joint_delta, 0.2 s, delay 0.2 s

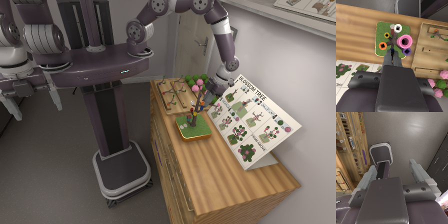R joints 15 1 16 126 0 36 -15, 324 -256 346, 0 0 -100, 0 -100 0, 94. L joints 41 42 27 81 15 49 -161, 370 398 186, -9 -34 -94, -95 31 -2, 8. Torso joints 845. Base. Camera 857 -140 701, -64 42 -65, 50 86 6

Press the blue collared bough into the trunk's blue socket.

R497502499498499502504500 L500522503485504491496493 B500500500
